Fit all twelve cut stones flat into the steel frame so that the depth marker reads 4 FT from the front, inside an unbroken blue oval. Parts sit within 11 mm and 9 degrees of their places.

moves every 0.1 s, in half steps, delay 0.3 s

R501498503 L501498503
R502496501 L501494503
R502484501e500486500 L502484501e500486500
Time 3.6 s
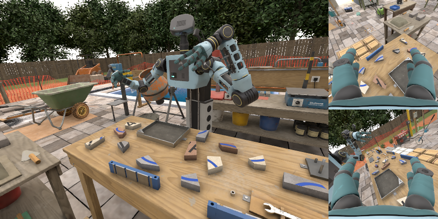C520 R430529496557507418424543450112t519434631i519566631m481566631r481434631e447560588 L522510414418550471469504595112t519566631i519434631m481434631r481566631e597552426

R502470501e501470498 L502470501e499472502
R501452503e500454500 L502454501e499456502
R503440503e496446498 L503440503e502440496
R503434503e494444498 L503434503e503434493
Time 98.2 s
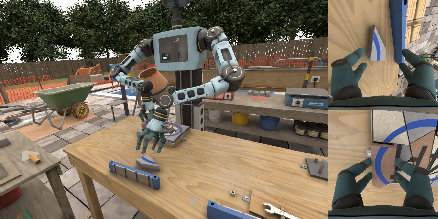C520 R470595468500600500587500451044t518470630i519530631m481532631r481468631e417524521 L478593387461586468443450435078t518547631i519453631m481452631r481547631e573528412

R500508500 L490512492524500469500t500495500i500508500m500508500r500490500
R500514500 L483520489537500453500t500496500i500504500m500504500r500496500
R499518502 L481526488544500447500t500496500i500505500m500504500r500496500
R499518502 L482532490540500452500t500496500i500506500m500506500r500493500
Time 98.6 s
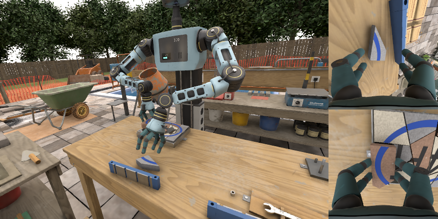C520 R470595469500600500587500451044t518470630i519530631m481532631r481468631e417524522 L478594387463587469442452435078t518547631i519453631m481452631r481547631e572528412

R501518503 L487536495533500462500t500490499i500516499m500516499r500484499
R503516503 L496540500519500475500t500497500i500505500m500505500r500495500
R503516503t500521493i500465486m500463485r500537485 L502538501t500502500i500496500m500497500r500505500
R503510503t500507498i500487497m500486497r500514497e499498497 L506530502502500496500
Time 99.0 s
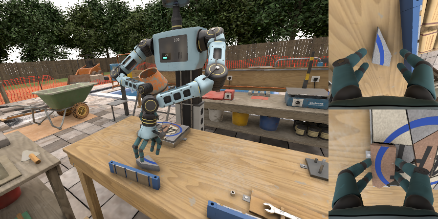C520 R470599468499600500587501451044t518470630i519530631m481532631r481468631e418525521 L475599384489599491433486427067t518542631i519458631m481458631r481541631e552524412

Rt500499500i500501500m500501500r500499500e497496497 L504520500t500493500i500507500m500507500r500493500
Rt500497500i500503500m500503500r500497500 L504512502t500488500i500512500m500512500r500488500
Rt500497500i500505500m500504500r500496500 Lt500488500r500488500
Rr500498500 Lt500488500i500512500m500500499r500502500
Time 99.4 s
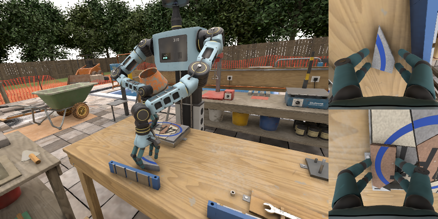C520 R470602469499600500587500451045t518470630i519530631m481532631r481467631e419526521 L474606385500600500432500427063t518540631i519461631m481461631r481538631e537522418

Rt500497500r500499500 L504500502t500496499i500502499m500502499r500498499
Rt500498501i500502500 Lt500494498i500512497m500515497r500485497
Lt500485494i500528489m500533491r500466490
Lt500474488i500542477m500547479r500452478
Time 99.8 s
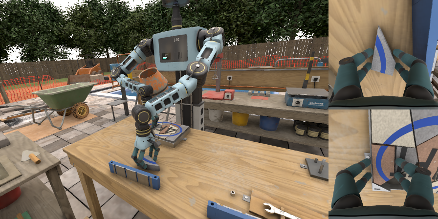C520 R470602469499600500587500451052t518466630i519534631m481535631r481464631e419525521 L474607385500600500432500427038t518527631i519473631m481465632r481535632e536522419

Lt500473488i500543475m500548477r500449476
Lt500474488r500449475
hold
hold
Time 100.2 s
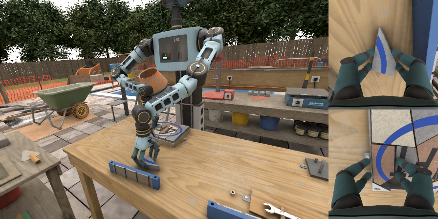C520 R470602469499600500587500451056t518464631i519536630m481536631r481464631e419525521 L474607384500600500432500427030t518523630i519476631m481468631r481535631e536522419

Lt500475489
hold
L503498503
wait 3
R501476503t500499500i500501500m500501500r500499500 L503478503
R497454503497502501500t500496500i500505500m500505500r500496500 L503454503
R481428505495502502500t500495500 L503426508
R461418510488500502500t500495500i500505500m500505500r500495500 L502410520500502500500
R429422518473500508500t500494500i500506500m500506500r500494500 L500418552500506500500
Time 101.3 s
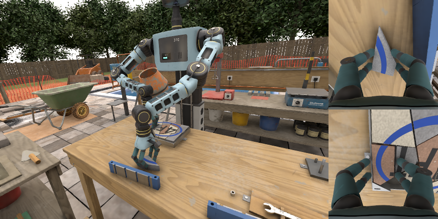C520 R470601469499600500587500451056t518464631i519536630m481536631r481463631e419525521 L474607385500600500432500427029t519522629i519477630m481468631r481534631e537522418

R406434523457500514500r500494500 L499434584500512500500
R388450529453500524500t500493500i500508500m500508500r500492500 L497458610500516500500
R381460530458500528500i500505500m500505500r500495500 L498476623502518501500
R377468529472502531500t500492500i500508500m500508500r500492500 L497488625503518499500
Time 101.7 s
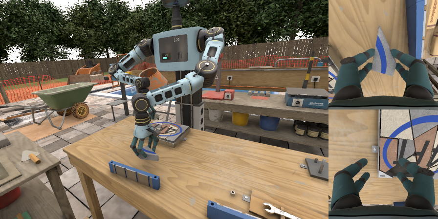C520 R464588470498600493587498450068t518458631i519542631m481542631r481458631e413518528 L474594387500600500431500427029t519522629i519477630m481468631r481534631e545520412

R376472526482502532500 L497496625503518499500
R375474523495504528500 L497498625503518499500
R376476522503504523500 L497500625502518501500
R385476521507504518500 L499502626504516502500
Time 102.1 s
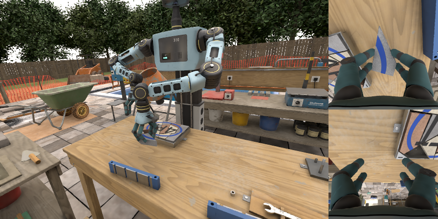C520 R443581474484593468587498450082t518450631i519549631m481549631r481451631e409504549 L473588407499600499425499434029t519522629i519477630m481468631r481534631e550523412

R398478520509504515500 L498506623502516501500
R421482517508504512500 L498514612502516501500
R443486511505504509500 L498522597502514501500
R469492507 L500528567502510501500t500476490m500547476
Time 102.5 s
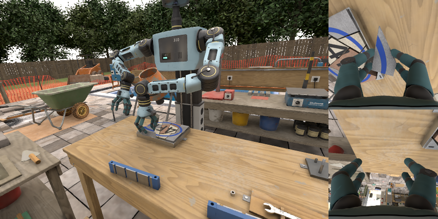C520 R421577477471590468585510449090t518447631i519552631m481553631r481447631e410494558 L472589428500600500418500443029t519522629i519477630m481468631r481534631e548526416

L502530542
L502520520
L503510508
hold
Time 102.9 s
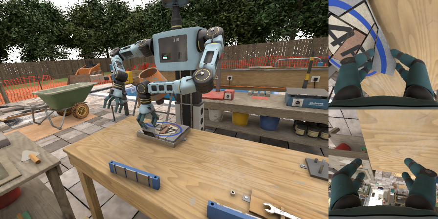C520 R409574480465589472584516448090t518447631i519553631m481553631r481447631e411491561 L472592445499600501414500450029t519522629i519477630m481468631r481534631e545530421

hold
R502498501
hold
hold
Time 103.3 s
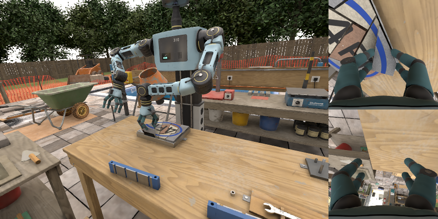C520 R409574480465589472583516447090t518447631i519553631m481553631r481447631e411490561 L472595448499600501413500450029t519522629i519477630m481468631r481534631e544531423

hold
L503498499
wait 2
L504502500
L504508500
L504516500
L504518502
L504518502
